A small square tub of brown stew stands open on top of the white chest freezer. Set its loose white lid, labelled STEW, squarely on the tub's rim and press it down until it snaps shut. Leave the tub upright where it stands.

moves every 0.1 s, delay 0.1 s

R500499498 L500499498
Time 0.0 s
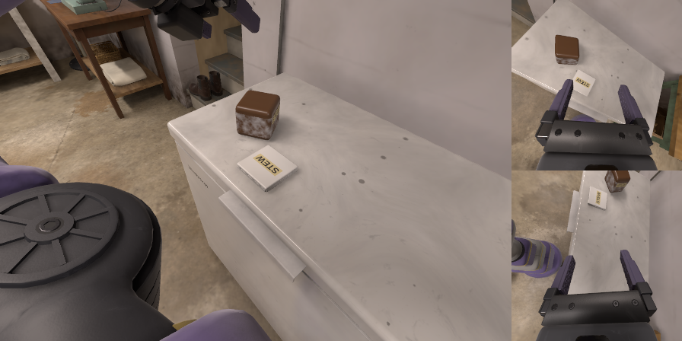C548 R557534272463565566554458573068e590544206 L495530342550561562586476454068e425525291

L503496501500501501500
L509490506499502503500
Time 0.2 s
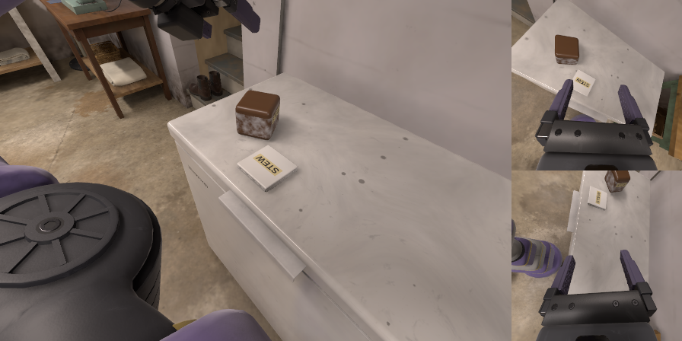C548 R557534272463565566554458573068e590544206 L495529342550561562586476454068e425525292

L513491510498504505500
R500500499 L515497511498505506500
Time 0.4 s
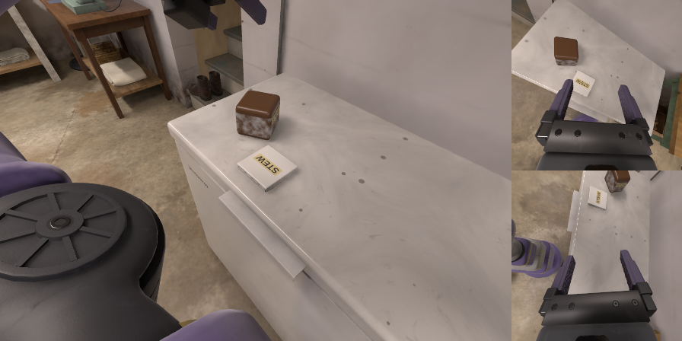C548 R557534272463565566554458573068e590544206 L497527344549563560585478452068e428525296

L515500510498505506500e535525542
L512501511498504505500e555544548
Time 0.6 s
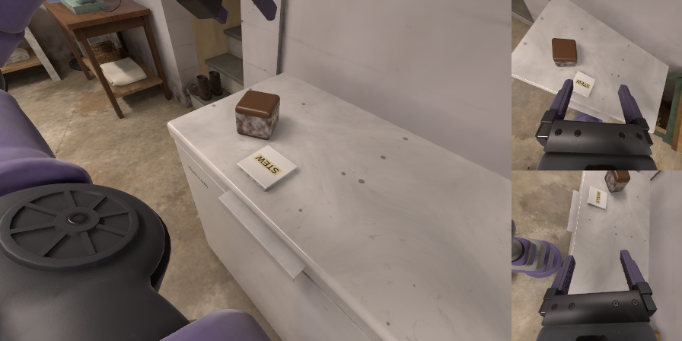C548 R557534272463565566554458573068e590544206 L501527347548567557584482449068e433527303

L515508513496505506494e563542542
L523521516494507510500e549521525
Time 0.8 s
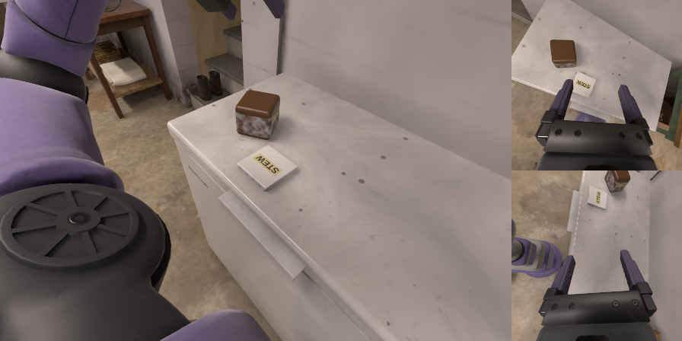C548 R557533272463565566554458573068e590543206 L503527350548570553583483447068e443535313

L527530518494509513494e530504512
L523537518495509513500e517501506
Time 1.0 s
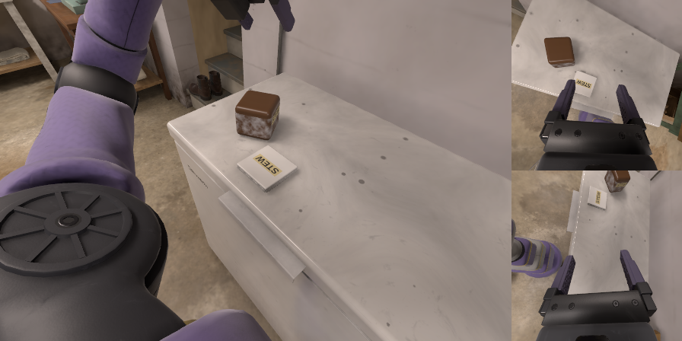C548 R557534272463565566554458573068e589544205 L509534354545577546581487442060e454541319

L520541516495509511500
L517544513496508509500
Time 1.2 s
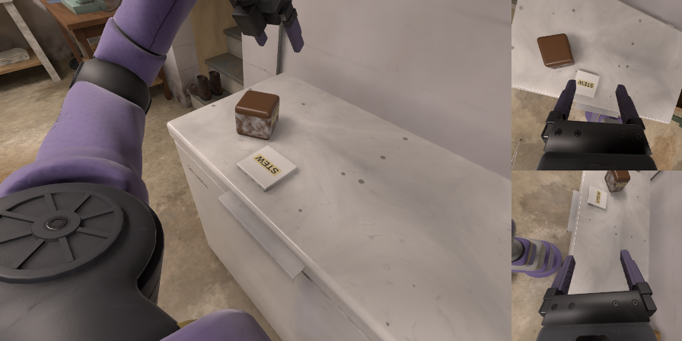C548 R557534272463565566554458573068e589544205 L514543359540583539577492437060e458541320

L515546511497507509500
L512547510497506508500
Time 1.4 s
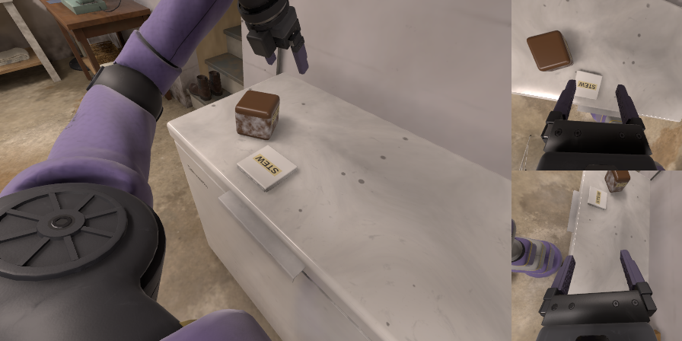C548 R557534272463565566554458573068e589544205 L518553362537587533574495433060e461543321

L510548508497505506500
L508549506498504506500
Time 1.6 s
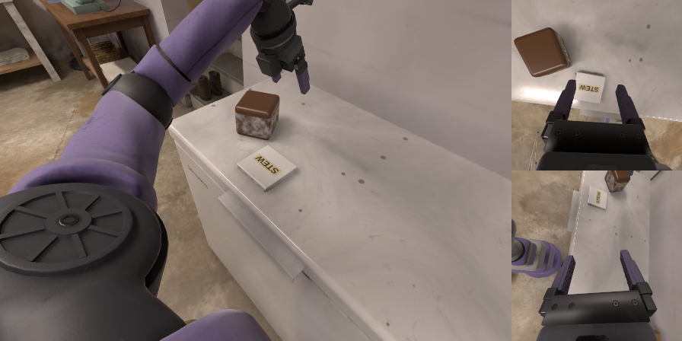C548 R557534272463565566554458573068e589544205 L520564364533590529571497430060e463546321

L506549504499504505500
L505549503499504504500
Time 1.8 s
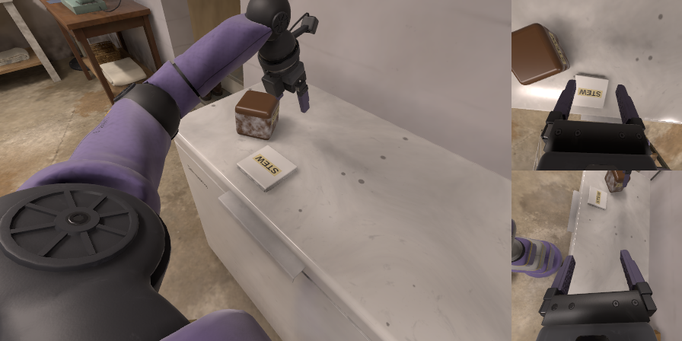C548 R557534271463565566554458573068e589544205 L522575365530592526569498427060e465550321

L503548502499503503500
L502541500500501502500
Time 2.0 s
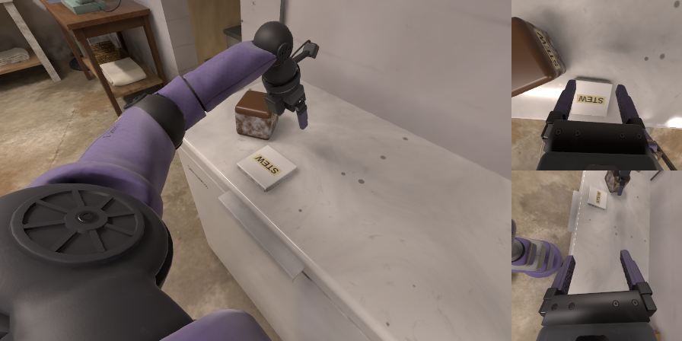C548 R557534271463565566554458573068e589544205 L523586366528593524567499425060e467553321

L500533500
L500523499e503505499
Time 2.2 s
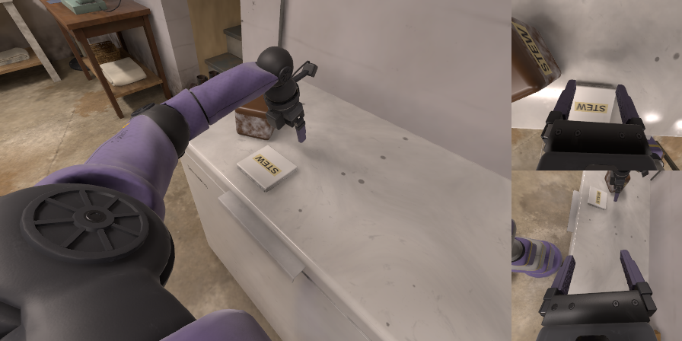C548 R557534271463565566554458573068e589544205 L523595367527594523566500425060e467557320

L499514499e502501500
L499505499500500500500
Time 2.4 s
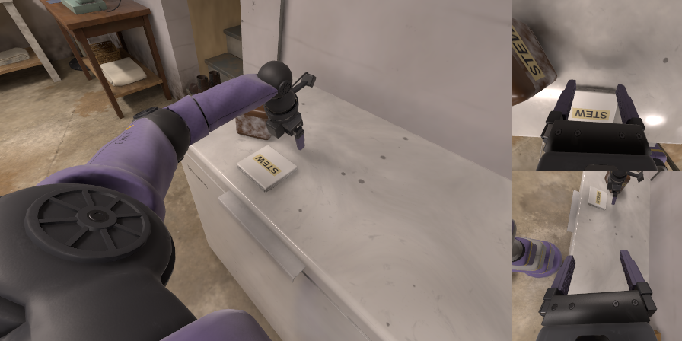C548 R557534271463565566554458573068e589544205 L523600367527593524566500425060e467558319

hold
hold
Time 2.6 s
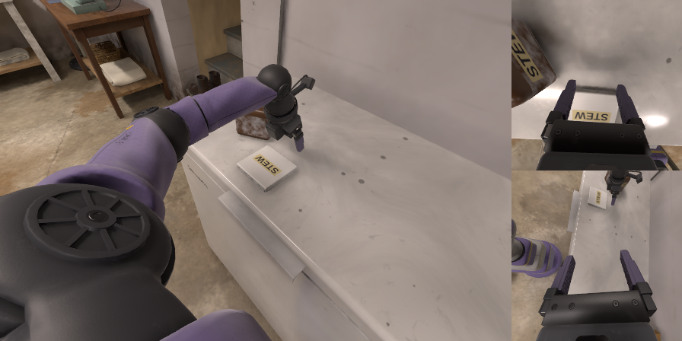C548 R557534271463565566554458573068e589544205 L523601367527594523566500425060e467558319

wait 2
L499498497
L499497496
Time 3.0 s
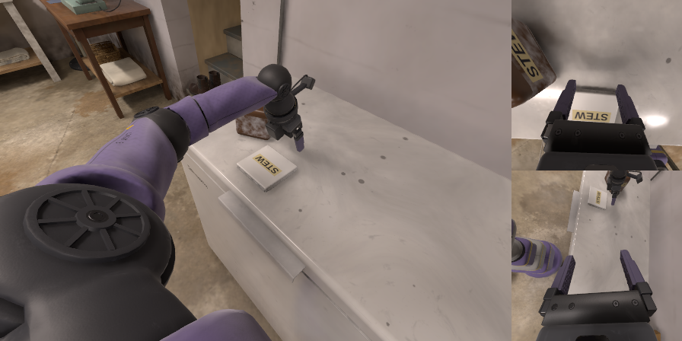C548 R557534272463565566554458573068e589544205 L523600367527594523566500425060e467558319

hold
hold
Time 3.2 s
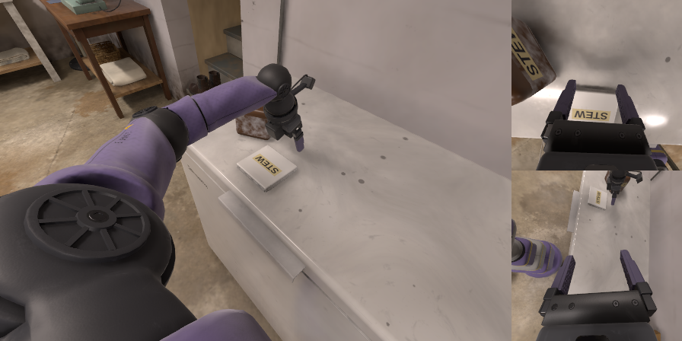C548 R557534272463565566554458573068e589544205 L523600366527594523566500425060e467558319

L500506499
L499512499
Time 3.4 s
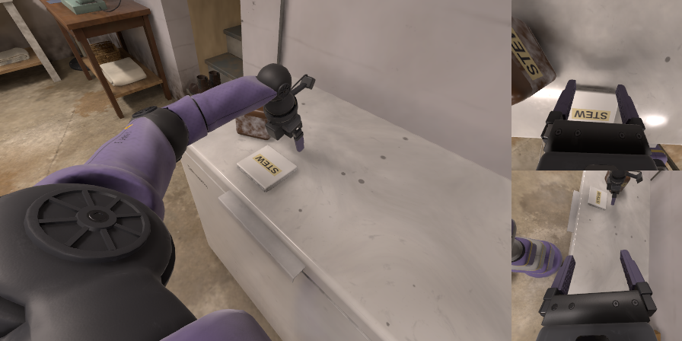C548 R557534272463565566554458573068e589544205 L523600367527594523566500425060e467558319

L499514498
L499514498501501500500e504501501
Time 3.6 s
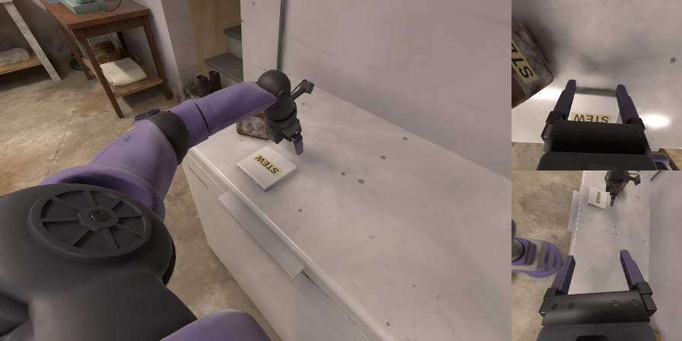C548 R557534272463565566554458573068e589544205 L523604367527594523566500425060e467559319

L499512498e503499501
L498509498500500500500e503500500
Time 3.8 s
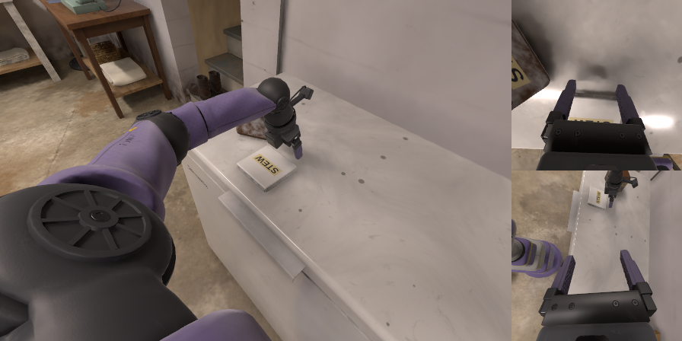C548 R557534272463565566554458573068e589544205 L523607367527593524566500425060e467559319

L496505495
L492501491499500501500
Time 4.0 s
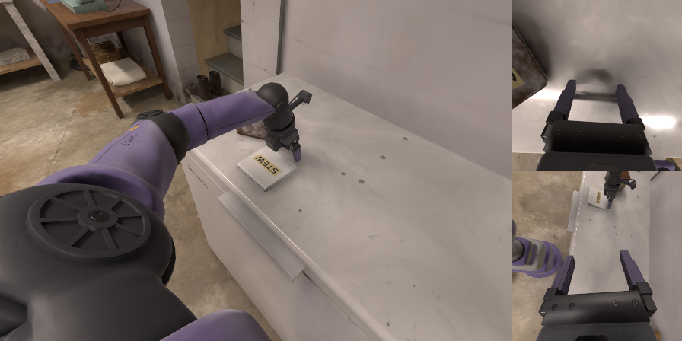C548 R557534272463565566554458573068e589544205 L523609366527594523566500425060e467559319

L486499486
L482499483499500501500
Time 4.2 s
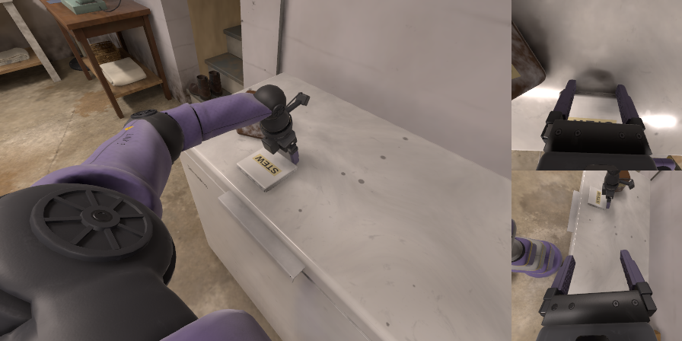C548 R557534271462565566554458573068e589544205 L521609364526594523566500425060e465559319

L479499481499500502500
L478500480498500502500
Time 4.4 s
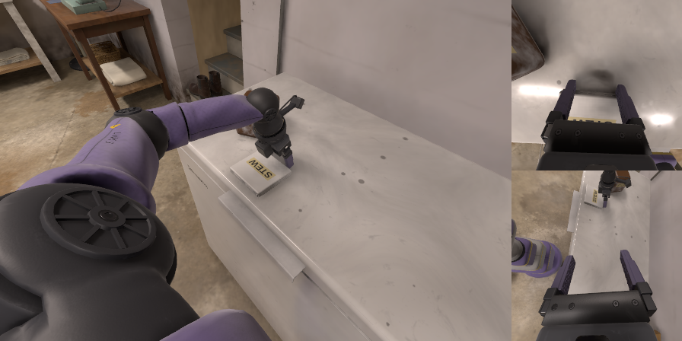C548 R557534272462565566554458573068e589544205 L516609361525594522566500425060e460557318

L480500481
L483499484499500501500
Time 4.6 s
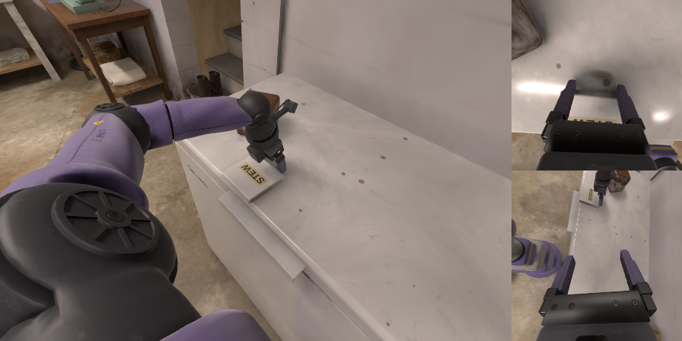C548 R557534272462565566554458573068e589544205 L512609357524595521566500425060e455555317

L488499488499500501500
L492499491
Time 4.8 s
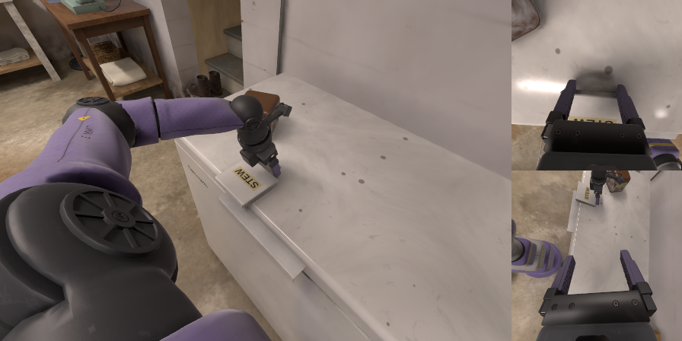C548 R557534272462565566554458573068e589544205 L509609354523595521566500425060e451552316

L496500495
hold
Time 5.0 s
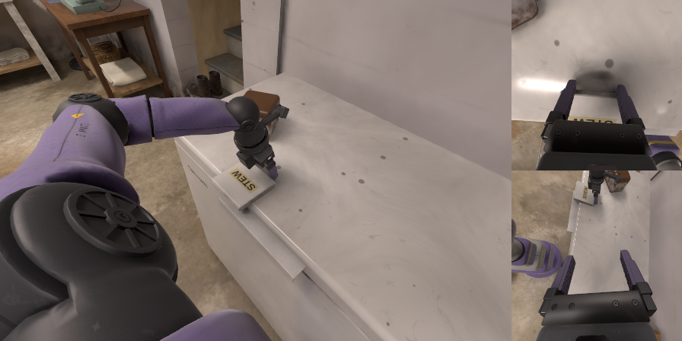C548 R557534272462565566554458573068e589544205 L507609352523595520566500425060e449551315

L499499498
hold
hold
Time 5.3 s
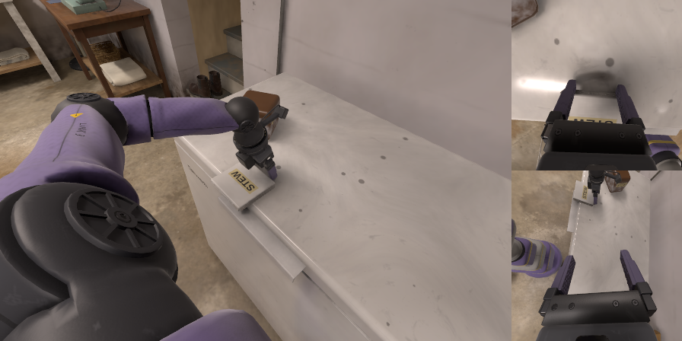C548 R557534272463565566554458573068e589544205 L507609352523595520566500425060e449550315

L498489498501497499500
L496479496503492497495
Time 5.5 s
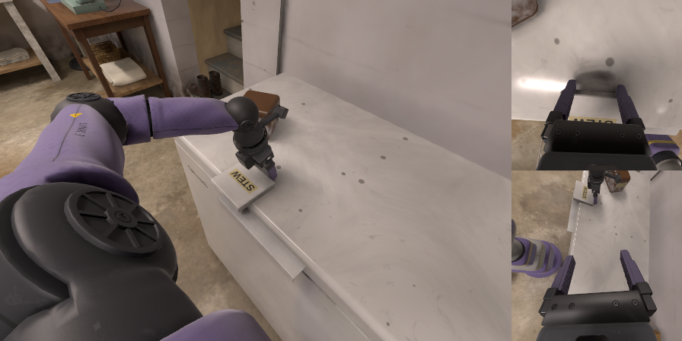C548 R557534272463565566554458573068e589544205 L507609352523595520566500425060e449550315

L490477490506484492500
L484481484508477487487
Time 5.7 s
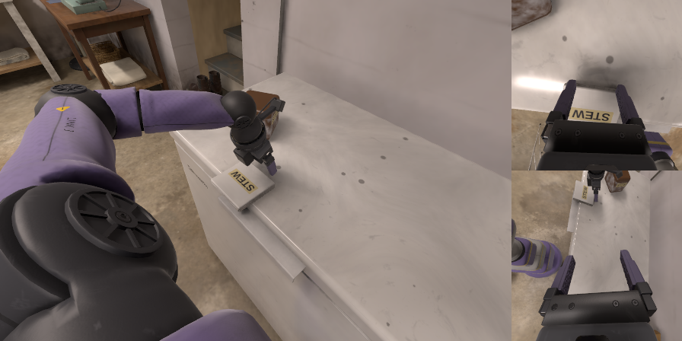C548 R557534272462565566554458573068e589544205 L506604351525593526572500431057e446547314

L482486481509475484500
L482492480509476481491
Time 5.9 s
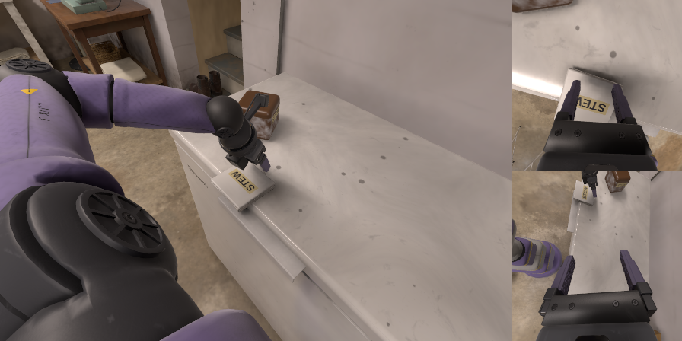C548 R557534272462565566554458573068e590544205 L502600348529588537584496446047e441539312

L483496481507478479500
L484498481506479477493
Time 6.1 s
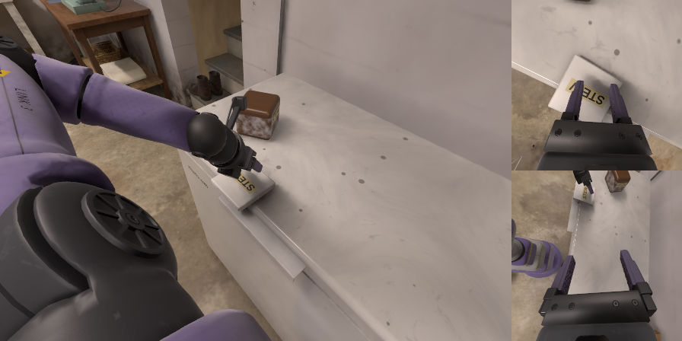C548 R557534272462565566554458573068e590544206 L498599344534581549591486460038e437531309

L485499482506480476500
L486500483506481475495
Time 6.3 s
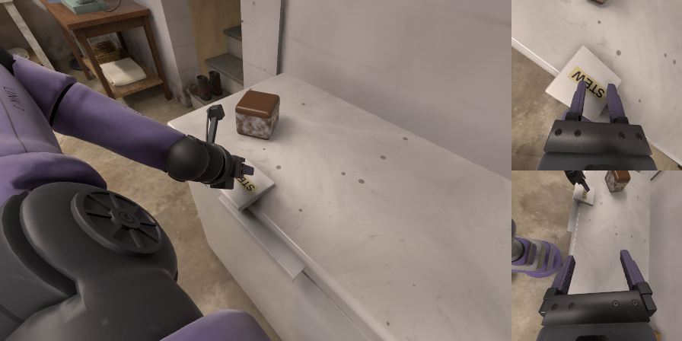C548 R557534272462565566554458573068e590544206 L495599340539572558592471474031e435528306

L486501483506482474500
L487502484505484472500
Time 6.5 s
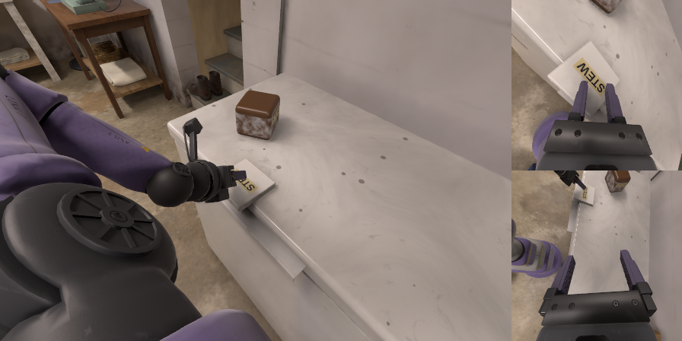C548 R557534272462565566554458573068e590544206 L492599337542561567588455485026e433529304

L488503485505486471500
L488505485504487471500
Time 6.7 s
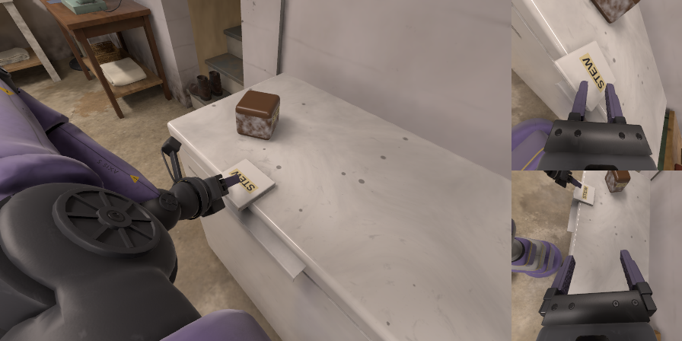C548 R557534272462565566554458573068e590544206 L489599333546549574578437493026e432532304

L488506486504489470500
L489506487503491470497
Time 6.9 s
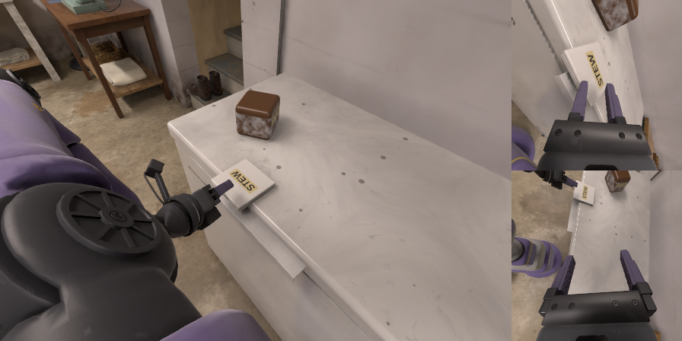C548 R557534272463565566554458573068e590544206 L486601330548536580562422498026e434536306

L491508489502493469500
L492510491502494469497
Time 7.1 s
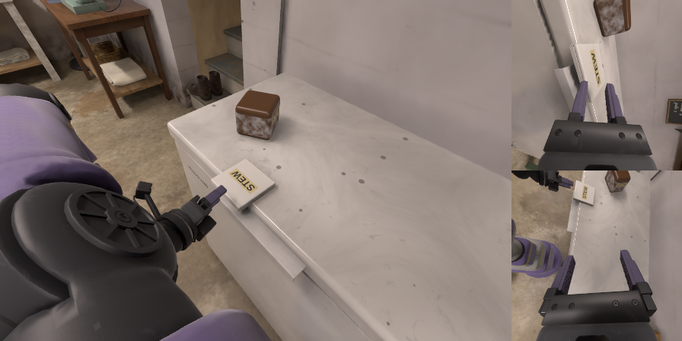C548 R557534272463565566554458573068e590544206 L484602328550523584542409499023e437543308

L495512495501497472500
L498512499500499477500
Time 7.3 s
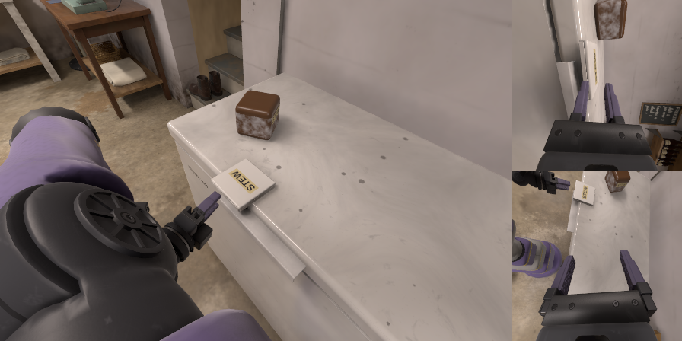C548 R557534272463565566554458573068e590544206 L482605326551510585520402499023e441551310

L502510505499499485500e507517498
L505507508499499493500
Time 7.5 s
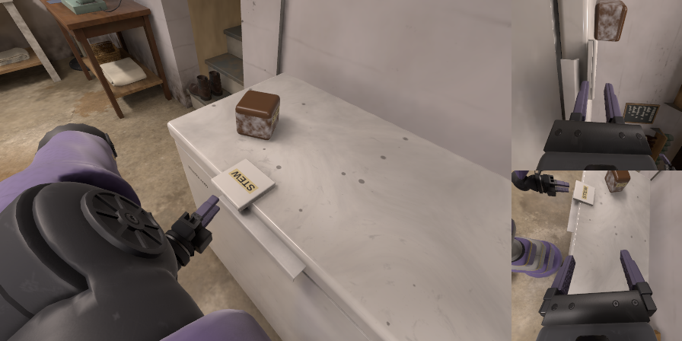C548 R557534272463565566554458573068e590544206 L482607326552502586504400499023e444557310

L503503505500500498500
L501500501
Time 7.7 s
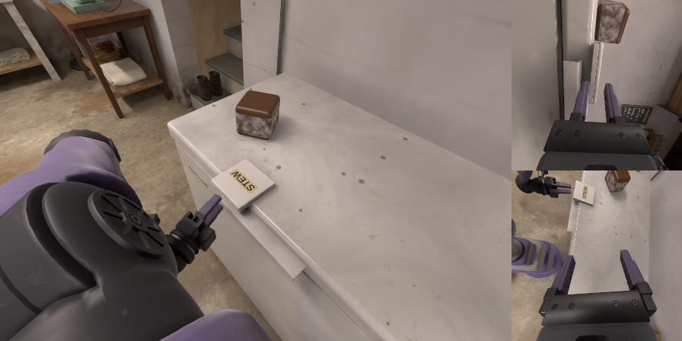C548 R557534272463565566554458573068e590544206 L483609328551500586500400500023e444560310

L500500499500500500500
hold
hold
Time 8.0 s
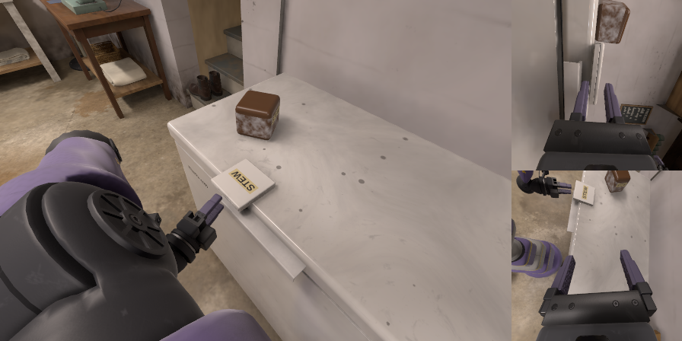C548 R557534272463565566554458573068e590544206 L483609329552500586500400500023e445560310

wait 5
L503500503
L505500507
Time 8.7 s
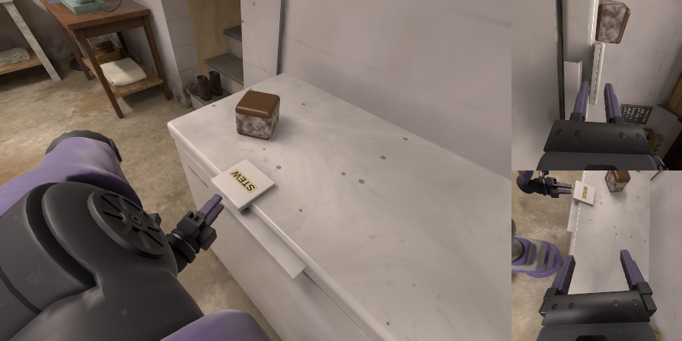C548 R557534272463565566554458573068e590544206 L483609329552500586500400500023e445560310

L506499509
L505499508
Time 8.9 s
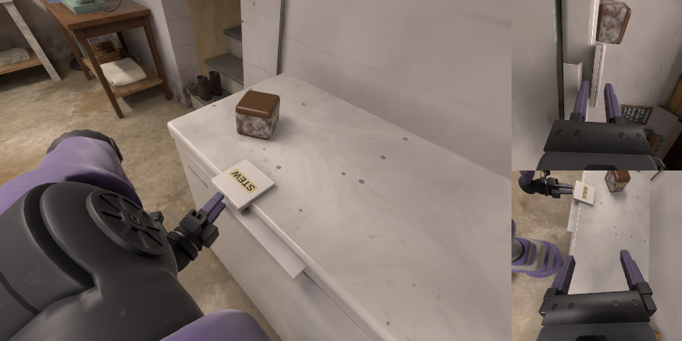C548 R557534272463565566554458573068e590544206 L484609331552500586500400500023e445560310

L504499506
L503499505
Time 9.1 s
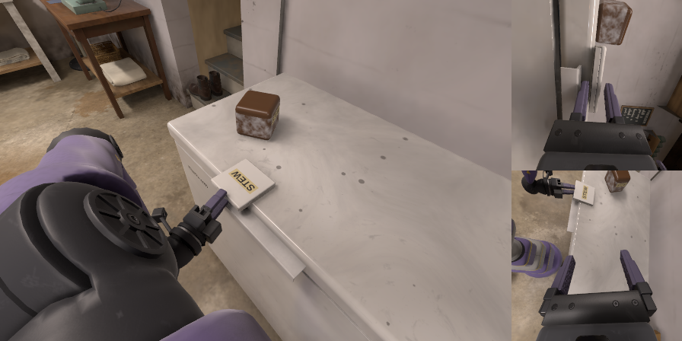C548 R557534272463565566554458573068e590544206 L486609333552500586500400500023e445559310

L502500502
hold
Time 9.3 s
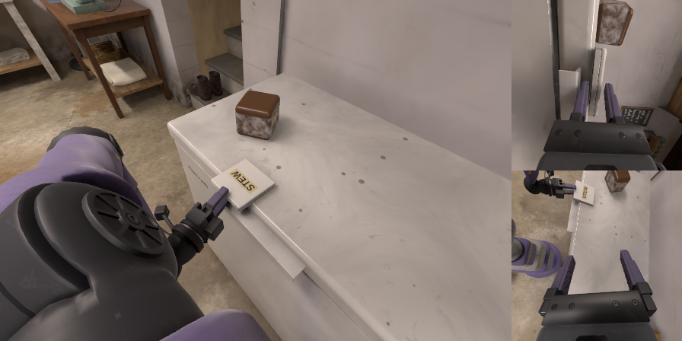C548 R557534272463565566554458573068e590544206 L486609334552500586500400500023e445559310

hold
L500499499500500500477
hold
